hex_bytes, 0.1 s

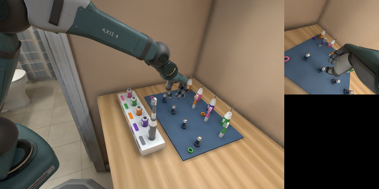R 148 375 488, -2 100 1, 92 1 39, 20, tips 15 29 124, 21 64 125, 4 64 125. Base. Camera 485, 1 61 79, 100 -2 0

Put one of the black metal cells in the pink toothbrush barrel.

7FF804821800800800CA7800800800800800800800800800800800800
